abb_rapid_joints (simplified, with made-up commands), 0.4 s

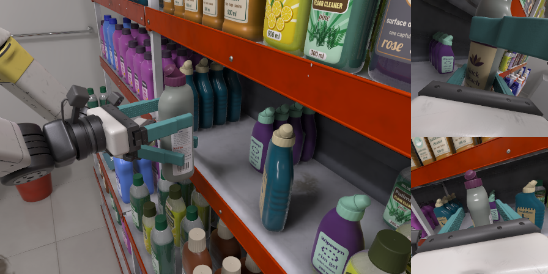R joints -20 20 45 124 43 -63 134, 531 267 186, 91 42 0, 42 -91 0, 88. L joints 24 8 -19 133 99 77 32, 557 260 101, 84 -54 -3, -54 -84 0, 64. Camera 467 -283 431, 21 85 -48, 97 -23 2
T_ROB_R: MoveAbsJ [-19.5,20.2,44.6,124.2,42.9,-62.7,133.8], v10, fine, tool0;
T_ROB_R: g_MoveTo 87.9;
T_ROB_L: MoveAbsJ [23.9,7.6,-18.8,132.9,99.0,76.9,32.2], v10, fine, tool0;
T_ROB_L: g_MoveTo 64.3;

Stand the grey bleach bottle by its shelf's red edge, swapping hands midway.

T_ROB_R: MoveAbsJ [-19.9,15.3,46.1,130.1,46.6,-65.3,135.9], v150, fine, tool0;
T_ROB_L: MoveAbsJ [24.5,9.3,-19.1,131.4,99.5,77.4,32.2], v50, fine, tool0;
T_ROB_L: g_MoveTo 54.8;
